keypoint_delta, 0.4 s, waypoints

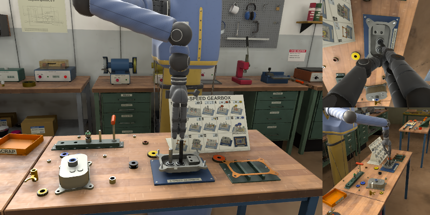R 73 373 892, 1 100 -7, 13 -7 -99, 0, tips 0 21 172, 15 27 191, -15 27 192. Base. Camera 552, 1 31 95, 100 -2 0

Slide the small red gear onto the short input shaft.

R500500500484509625516492375t500395505i500564488m500559489 B500500500
